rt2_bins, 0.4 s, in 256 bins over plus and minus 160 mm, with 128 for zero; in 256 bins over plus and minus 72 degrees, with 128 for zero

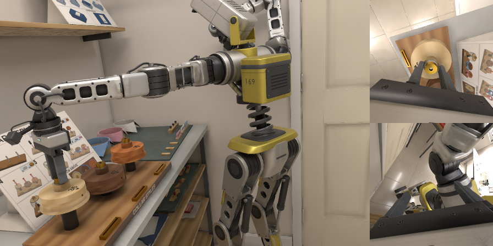R 176 -161 393, -72 -24 -64, -69 19 70, 110. L -35 774 179, 0 0 -100, 98 20 0, 38. Base. Camera -804 872 467, 81 -53 -26, -57 -82 -11

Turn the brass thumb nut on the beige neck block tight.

0 128 128 128 128 128 128 0 128 128 128 128 128 207 167 128 128 128
